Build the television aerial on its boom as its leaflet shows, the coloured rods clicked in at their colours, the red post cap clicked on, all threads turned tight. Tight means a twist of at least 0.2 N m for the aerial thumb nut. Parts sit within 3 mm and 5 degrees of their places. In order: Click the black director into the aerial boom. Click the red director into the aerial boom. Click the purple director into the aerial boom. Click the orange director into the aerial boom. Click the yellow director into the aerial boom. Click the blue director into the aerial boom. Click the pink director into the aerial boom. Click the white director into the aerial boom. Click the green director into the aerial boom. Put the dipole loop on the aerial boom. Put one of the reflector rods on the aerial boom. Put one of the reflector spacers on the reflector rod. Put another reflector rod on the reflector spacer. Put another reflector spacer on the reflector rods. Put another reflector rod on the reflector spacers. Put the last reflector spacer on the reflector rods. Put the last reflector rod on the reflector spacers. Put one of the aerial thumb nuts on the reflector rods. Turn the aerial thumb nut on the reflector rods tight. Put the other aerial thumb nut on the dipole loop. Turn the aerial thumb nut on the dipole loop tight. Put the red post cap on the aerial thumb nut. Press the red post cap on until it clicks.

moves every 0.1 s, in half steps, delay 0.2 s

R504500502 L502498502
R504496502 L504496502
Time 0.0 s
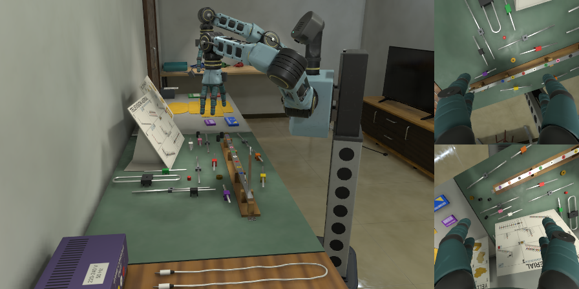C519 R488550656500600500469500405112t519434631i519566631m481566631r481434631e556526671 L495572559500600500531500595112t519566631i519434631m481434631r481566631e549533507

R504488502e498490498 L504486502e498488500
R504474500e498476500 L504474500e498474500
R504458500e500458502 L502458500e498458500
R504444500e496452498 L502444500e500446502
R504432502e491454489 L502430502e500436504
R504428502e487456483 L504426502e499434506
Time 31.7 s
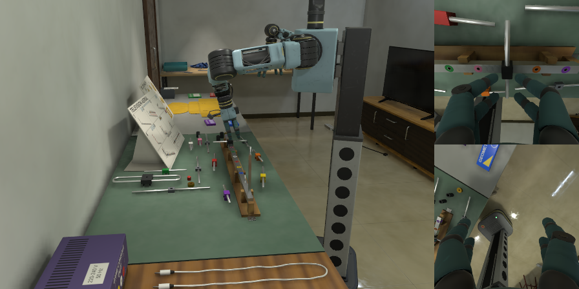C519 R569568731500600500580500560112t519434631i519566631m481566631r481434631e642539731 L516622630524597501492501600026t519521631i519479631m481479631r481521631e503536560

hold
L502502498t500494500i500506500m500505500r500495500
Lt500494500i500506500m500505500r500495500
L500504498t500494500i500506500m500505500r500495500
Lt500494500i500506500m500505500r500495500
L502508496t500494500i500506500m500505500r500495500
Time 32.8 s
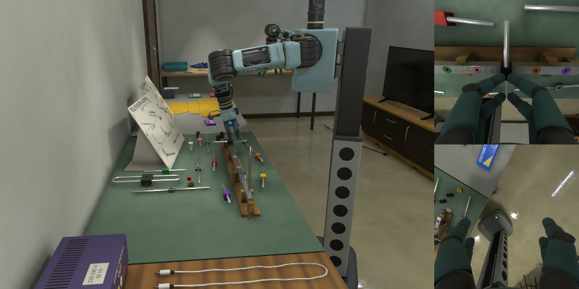C519 R570568731500600500580500560112t519434631i519566631m481566631r481434631e642539731 L516623630523597501492501600002t519508632i519490632m481492631r481508631e503537560

Lt500483492i500524488m500519488r500481488
Lt500481491i500527486m500522487r500479487
Lm500521488
L503520494500500496500
L503518494t500482491m500520488r500481489
L503510494t500491495i500516492m500509494r500491494
L501498492t500510499i500494498m500489500r500511500
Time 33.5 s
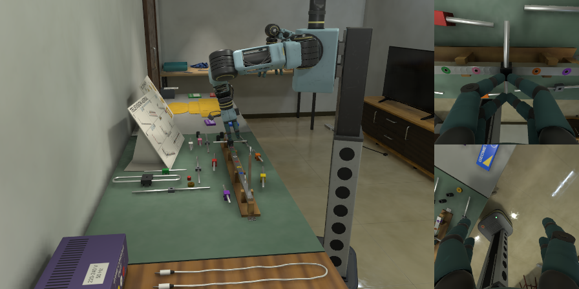C519 R570568731500600500580500560112t519434631i519566631m481566631r481434631e641539732 L516623630522597501492501600002t518508631i519490631m481495630r481505630e503537560

L499482490500494496500t500523500i500479500m500474501r500526501
L493466487500484498500t500525501i500474501m500474502r500526502
L486464477500462498500i500481501m500481501
L477474464500442498500t500506500
L466490449500424498500
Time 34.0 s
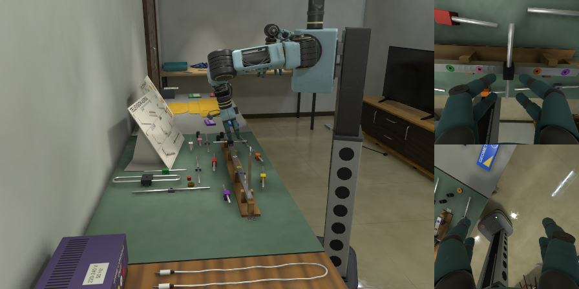C519 R569568731500600500580500560112t519434631i519566631m481566631r481434631e641539732 L515621629524597502487501599042t518531631i519472631m481473631r481527631e503536558

L457502440500412498500i500499500
L451512434498408498500e517488419
L450516429498406500500e521490423
L450520429498404500500
L450524429500404500500
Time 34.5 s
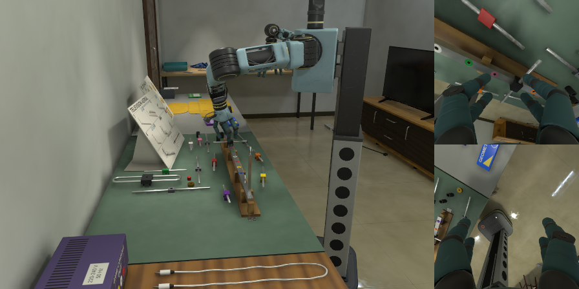C519 R569568731500600500580500560112t519434631i519566631m481566631r481434631e642539731 L507620620520597514438501579050t518534631i519467631m481467631r481533631e505534544

L454530432500406500500
L455534436500408500500
L464538449500418500500
L475540462500432500500
L486538477500456500500
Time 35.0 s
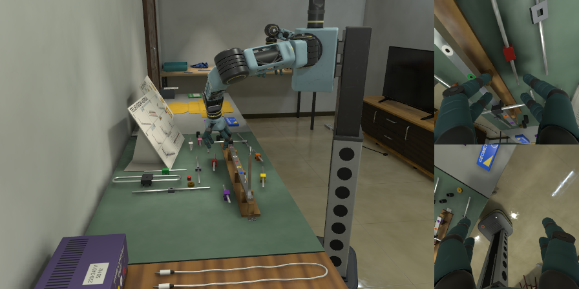C519 R570568731500600500580500560112t519434631i519566631m481566631r481434631e642538731 L497625607508597523404502526050t518534631i519467631m481467631r481533631e510534530

L495534488
L499524494
hold
L502504498500498502500
hold
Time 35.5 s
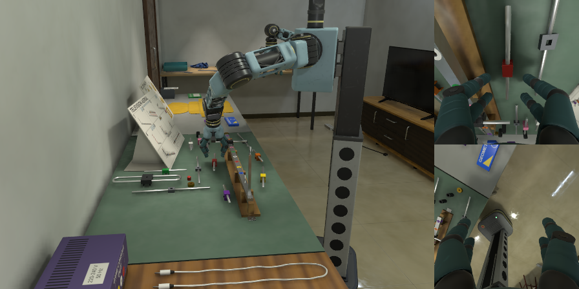C519 R569568731500600500580500560112t519434631i519566631m481566631r481434631e642538731 L495632603503597525400502502050t518534631i519467631m481467631r481533631e512537528

hold
hold
hold
L500512500t500494500i500506500m500506500r500494500
L500522502500502502500t500488500i500512500m500512500r500488500
L502532502t500488500i500512500m500512500r500488500
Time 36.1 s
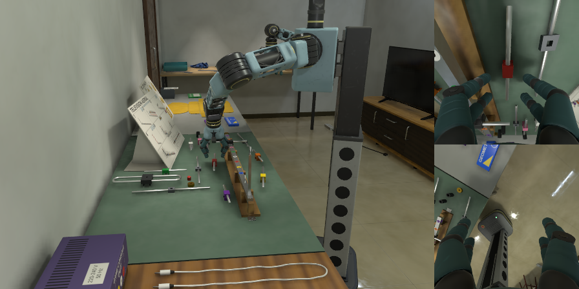C519 R569568731500600500580500560112t519434631i519566631m481566631r481434631e642538731 L495632603502597524400501501050t518534631i519467631m481467631r481533631e512537528

L502530502t500487500i500513500m500512500r500488500
L502522500500500502500t500496500i500504500m500503500r500497500
L500512498t500494498i500509497m500509497r500491497
Lt500495500i500505500m500505500r500495500
hold
